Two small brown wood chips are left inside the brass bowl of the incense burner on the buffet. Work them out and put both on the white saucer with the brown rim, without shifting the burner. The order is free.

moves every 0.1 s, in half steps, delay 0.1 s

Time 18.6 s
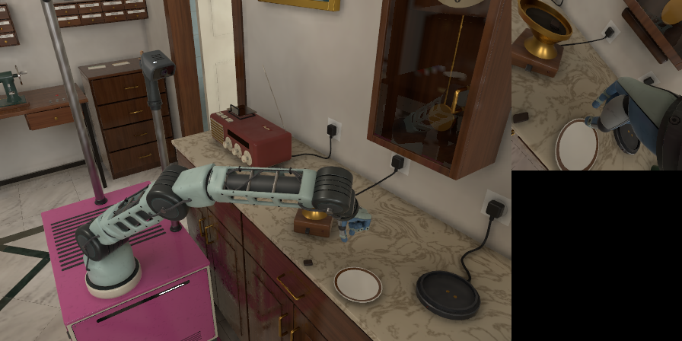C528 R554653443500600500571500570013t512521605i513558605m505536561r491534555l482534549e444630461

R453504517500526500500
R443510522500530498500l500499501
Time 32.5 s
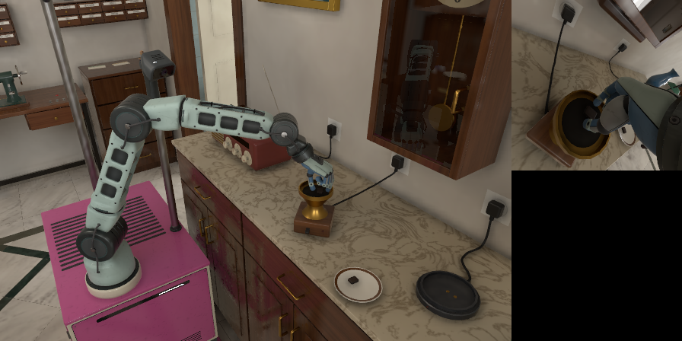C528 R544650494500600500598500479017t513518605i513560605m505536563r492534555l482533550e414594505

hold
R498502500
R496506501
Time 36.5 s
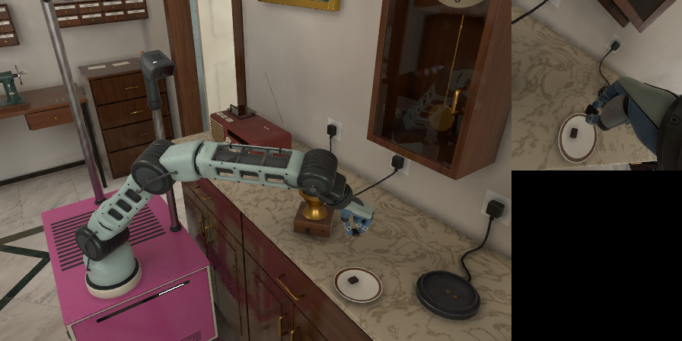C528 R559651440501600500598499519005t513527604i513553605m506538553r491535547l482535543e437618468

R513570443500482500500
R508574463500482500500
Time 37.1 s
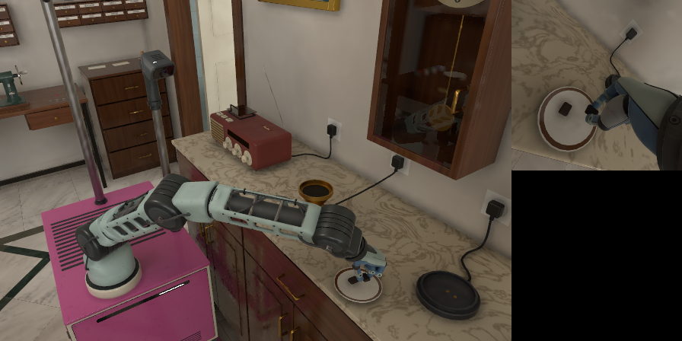C528 R563673425500600500592500539005t513527604i513553605m506538553r491535547l482535543e444634455

R498516500
R500510502500498500500
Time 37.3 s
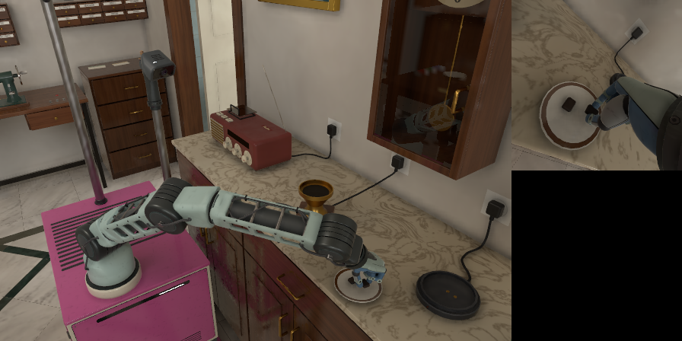C528 R562676425500600500591500542005t513527604i513553605m506538553r491535547l482535543e445635453

hold
hold
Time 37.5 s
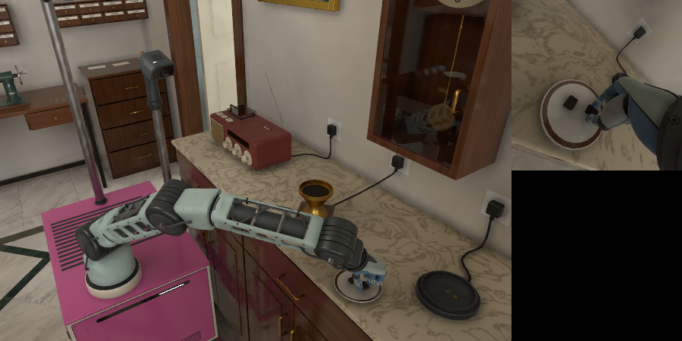C528 R563678425500600500590500543005t513527604i513553605m506538553r491535547l482535543e445636453

hold
R499502502
R499508502
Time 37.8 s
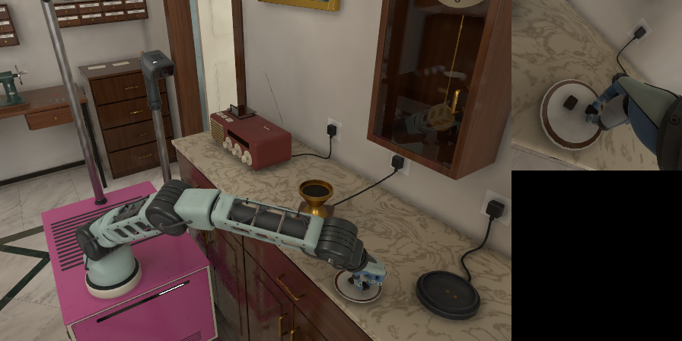C528 R563678425500600500590500543005t513527604i513553605m506538553r491535547l482535543e445636453

R498510500
R498508500
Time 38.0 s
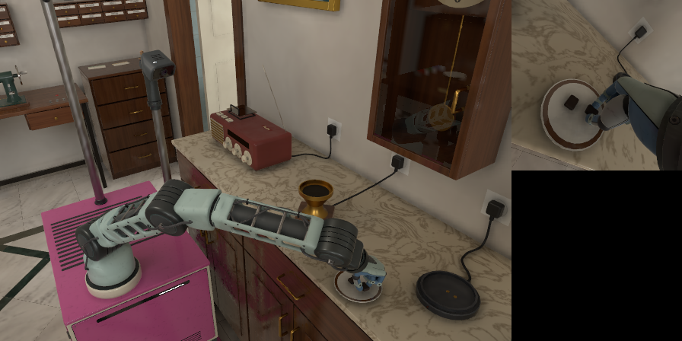C528 R563679425500600500590500543005t513527604i513553605m506538553r491535547l482535543e445636453

R498506500
R499504502
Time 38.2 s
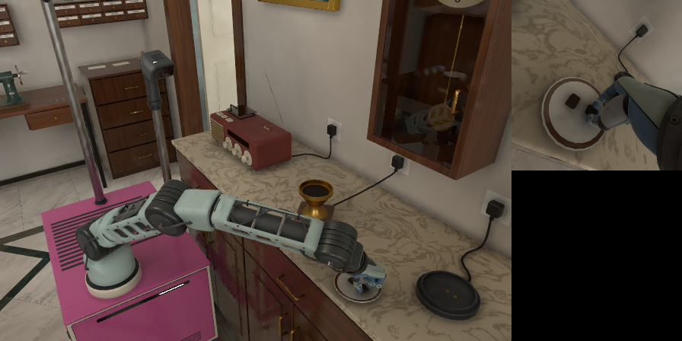C528 R563680425500600500590500543005t513527604i513553605m506538553r491535547l482535543e445636453

R499502502
hold
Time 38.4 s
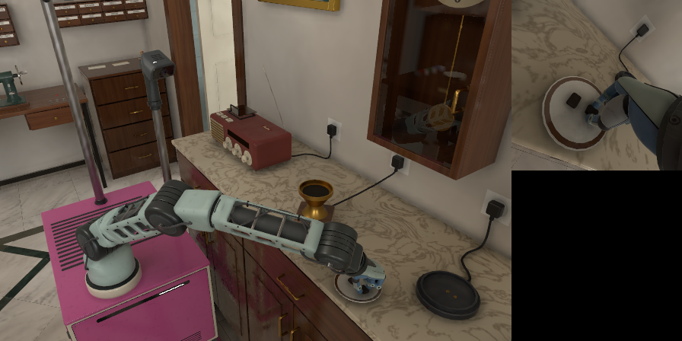C528 R563681425500600500590500543005t513527604i513553605m506538553r491535547l482535543e445636453

hold
R498498500t501506499i501494499
R498496500t500499500i500499500
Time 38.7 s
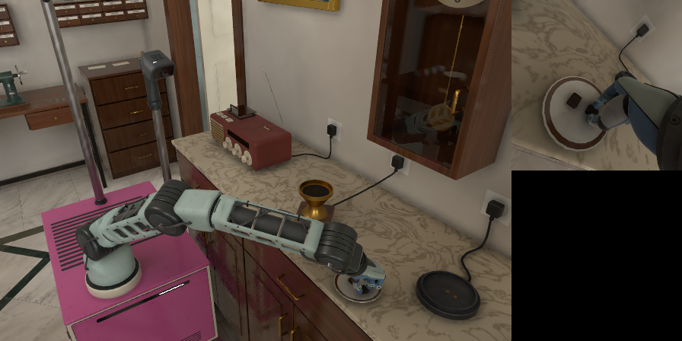C528 R563681425500600500590500543005t513527604i513553605m506538553r491535547l482535543e445636453

Rt500498500i500501500
R498494500t500497500i500503500
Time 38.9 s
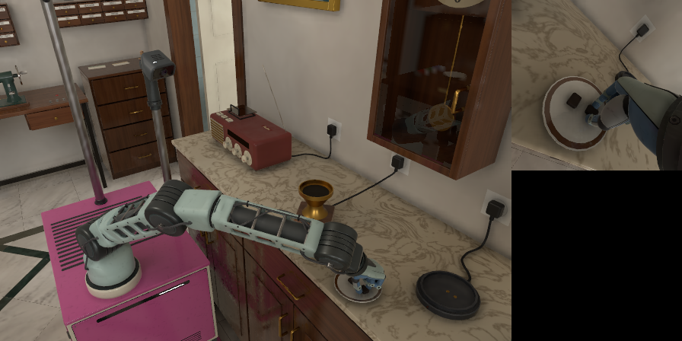C528 R563681425500600500590500543006t513527605i513554605m506538553r491535547l482535543e445636453

R498486500t500497500i500504500
R499476502t500492500i500508500m500499502r500500501l500500501
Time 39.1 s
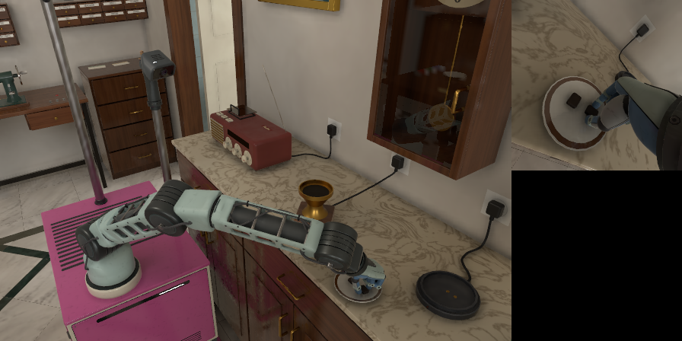C528 R563681425500600500590500543009t513525605i513555605m506538553r491535547l482535543e445636453

R499458502t500484500i500515500m500499506l501498502
R496442501t500480500i500518500m500499507r500499505l500499504
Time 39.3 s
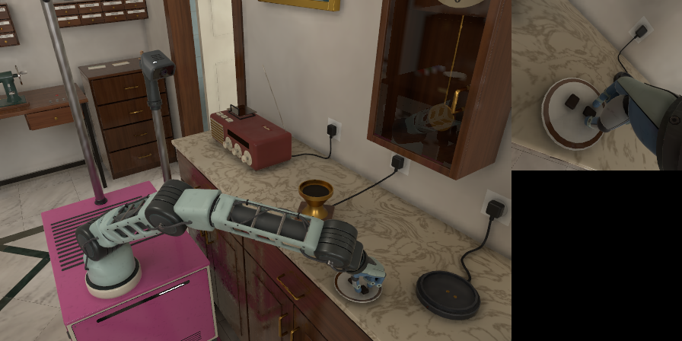C528 R563679425500600500590500543013t513522605i513559605m506537553r491535547l482535543e445636453

R491428504m500499506r500499504l500499503
R481418508m500500504
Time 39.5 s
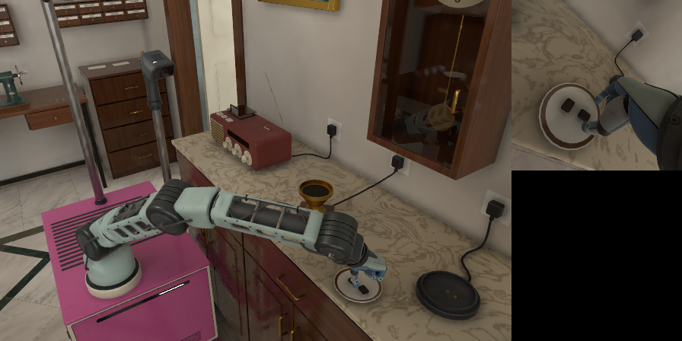C528 R562673425500600500590500543030t513510605i513570606m506536558r491535549l482533545e445636454

R470416513r500500502l500500501
R461422517500498500500l500500501
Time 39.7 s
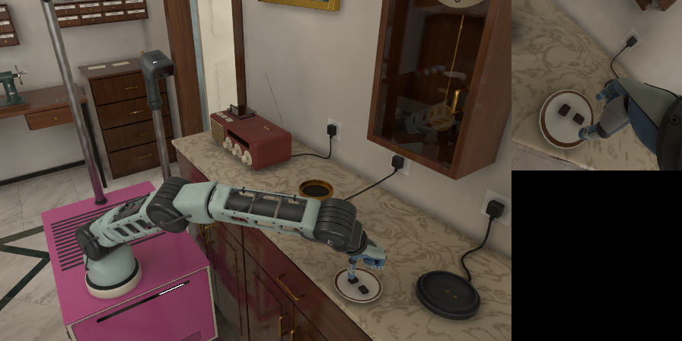C528 R561664426500600500590500543040t512503605i513576605m506536561r491534552l482533547e445634455

R459438518r500500502l501500501
R465456517r500500502l501500501
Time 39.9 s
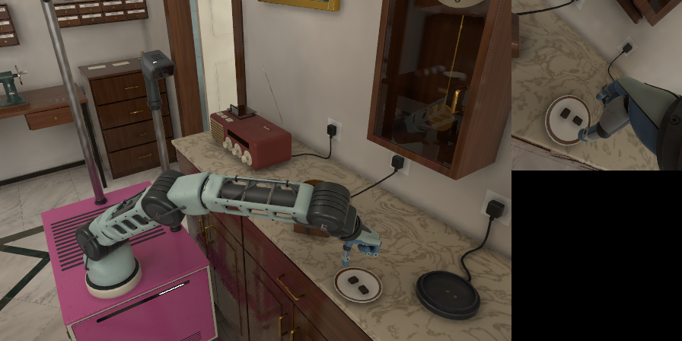C528 R557656428500600500590500543042t513502605i513576605m506536562r491534553l482533547e441629456

R476472512l500500501
R485484506m499500501r500500502l500500501
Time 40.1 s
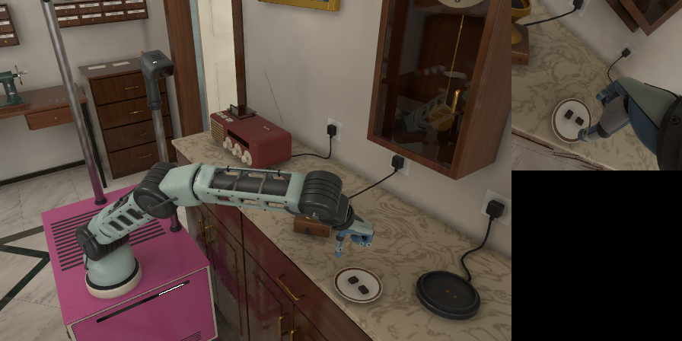C528 R553651429500600500590500544042t513502605i513576605m506536562r491534554l482533548e437624458

R492492502r500500501l500500501
hold
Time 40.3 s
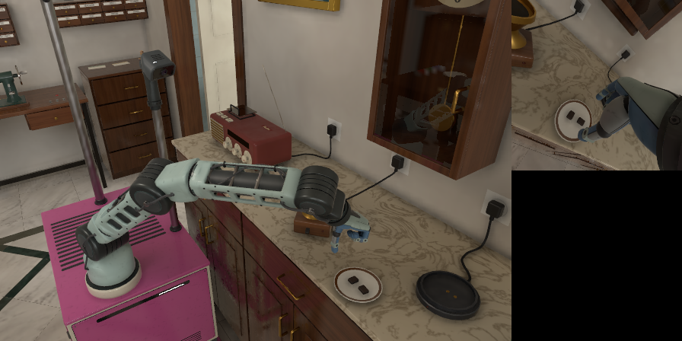C528 R551649430500600500590500544042t513502605i513576605m505536562r491534555l482533549e436623458

hold
R499498502
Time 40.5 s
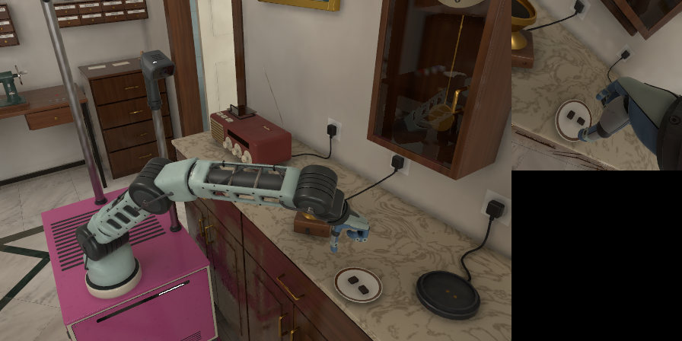C528 R551649430500600500590500544042t513502605i513576605m505536562r491534555l482533549e436623458

Rl500500501
hold
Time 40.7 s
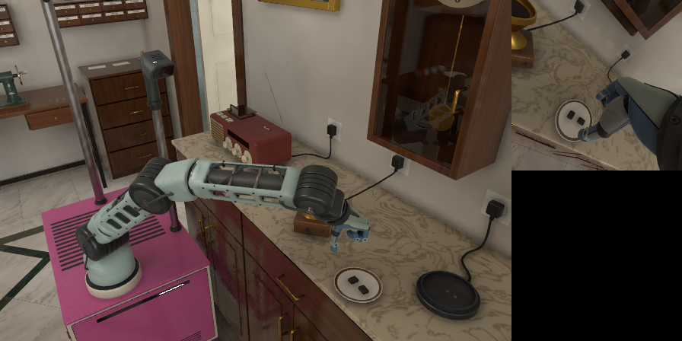C528 R551649430500600500590500544042t513502605i513576605m505536563r491534555l482533549e436622458

hold
hold
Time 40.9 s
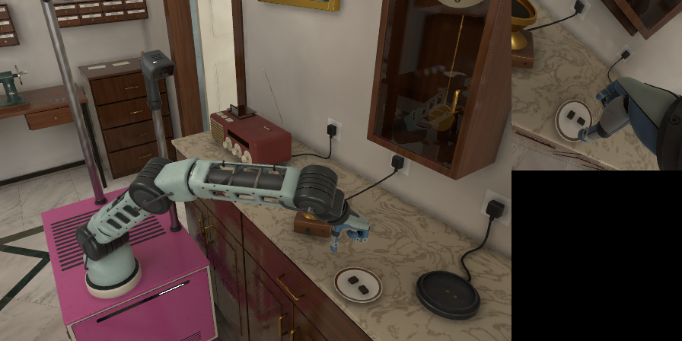C528 R551649430500600500590500544042t513502605i513576605m505536563r491534555l482533550e436622458

hold
hold
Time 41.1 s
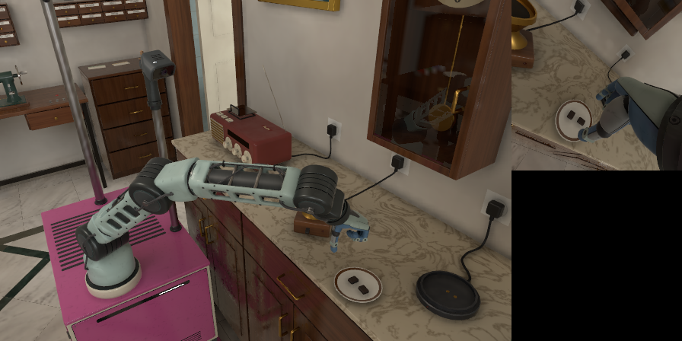C528 R551649430500600500590500544042t513502605i513576605m505536563r491534555l482533550e436622458

done
